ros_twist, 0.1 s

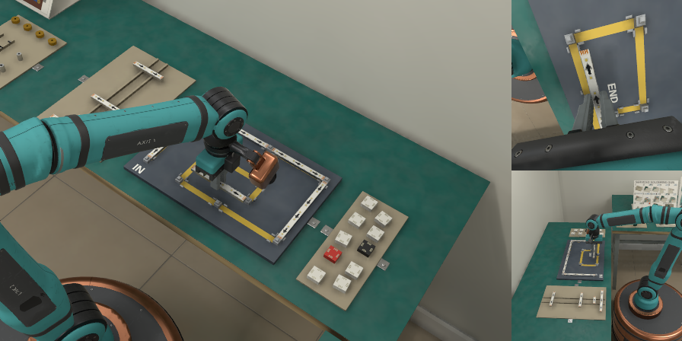R 412 -217 61, 0 1 -100, 97 -23 0, 13. Camera -392 -541 1179, 60 18 -78, 36 -93 7

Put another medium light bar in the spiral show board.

twist: {linear: {x: -0.103, y: -0.191, z: -0.033}, angular: {x: 0.00, y: 0.00, z: 0.00}}
gripper: {position: 0.000}
